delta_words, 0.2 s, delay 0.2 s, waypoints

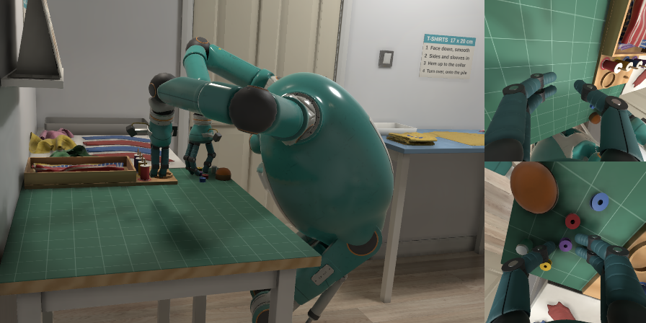R -112 391 1594, 0 100 0, -65 0 -76, 30, tips 0 -24 146, 12 22 146, -12 23 147. L -207 321 1306, -13 92 38, -29 -40 87, 26, tips 0 22 145, 12 -21 146, -12 -21 146. Base. Camera 412, 1 22 98, 100 -6 0

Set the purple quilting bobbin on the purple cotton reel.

R down 3 tipaway 0 close 2t500503499i500498500m500497499 L right 0 open 1t500500500i500500500m500501500 B500500500
